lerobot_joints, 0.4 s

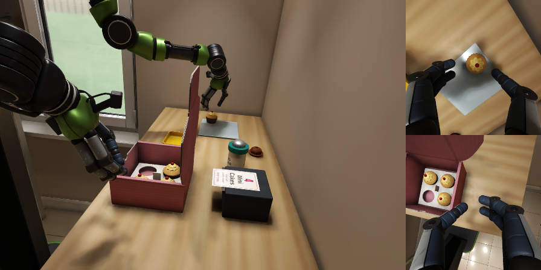R joints -1 -13 112 49 -91 62, 443 -99 163, 42 22 -88, 41 -91 -3, 20, tips 0 -19 145, 12 18 147, -12 18 147. L joints 31 21 65 -31 -55 -153, 510 575 97, -21 16 -96, 61 79 -1, 66, tips 0 42 146, 12 -41 147, -12 -41 146. Torso joints 835. Base. Camera 672 -443 418, -17 89 -42, 97 22 8
{"right_j1.pos": -1.4, "right_j2.pos": -13.0, "right_j3.pos": 111.8, "right_j4.pos": 48.8, "right_j5.pos": -91.4, "right_j6.pos": 62.0, "right_grip.pos": 16, "right_thumb_x.pos": 0.0, "right_thumb_y.pos": -18.8, "right_thumb_z.pos": 145.4, "right_index_x.pos": 11.5, "right_index_y.pos": 17.9, "right_index_z.pos": 146.6, "right_middle_x.pos": -11.5, "right_middle_y.pos": 18.0, "right_middle_z.pos": 146.6, "left_j1.pos": 31.1, "left_j2.pos": 20.6, "left_j3.pos": 64.8, "left_j4.pos": -31.3, "left_j5.pos": -54.6, "left_j6.pos": -153.0, "left_grip.pos": 52, "left_thumb_x.pos": 0.0, "left_thumb_y.pos": 42.3, "left_thumb_z.pos": 145.6, "left_index_x.pos": 11.5, "left_index_y.pos": -40.6, "left_index_z.pos": 146.8, "left_middle_x.pos": -11.5, "left_middle_y.pos": -40.8, "left_middle_z.pos": 146.5, "t1.pos": 835.1, "forward.pos": 0.0, "left.pos": 0.0, "turn_left.pos": 0.0}

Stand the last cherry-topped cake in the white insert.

{"right_j1.pos": -1.4, "right_j2.pos": -13.0, "right_j3.pos": 111.9, "right_j4.pos": 48.8, "right_j5.pos": -91.4, "right_j6.pos": 62.0, "right_grip.pos": 15, "right_thumb_x.pos": 0.0, "right_thumb_y.pos": -18.8, "right_thumb_z.pos": 145.4, "right_index_x.pos": 11.5, "right_index_y.pos": 18.0, "right_index_z.pos": 146.5, "right_middle_x.pos": -11.5, "right_middle_y.pos": 17.4, "right_middle_z.pos": 146.5, "left_j1.pos": 31.6, "left_j2.pos": 22.6, "left_j3.pos": 60.6, "left_j4.pos": -33.1, "left_j5.pos": -52.8, "left_j6.pos": -152.1, "left_grip.pos": 52, "left_thumb_x.pos": 0.0, "left_thumb_y.pos": 42.1, "left_thumb_z.pos": 145.1, "left_index_x.pos": 11.5, "left_index_y.pos": -41.0, "left_index_z.pos": 146.9, "left_middle_x.pos": -11.5, "left_middle_y.pos": -41.0, "left_middle_z.pos": 147.1, "t1.pos": 835.1, "forward.pos": 0.1, "left.pos": -0.1, "turn_left.pos": 0.0}
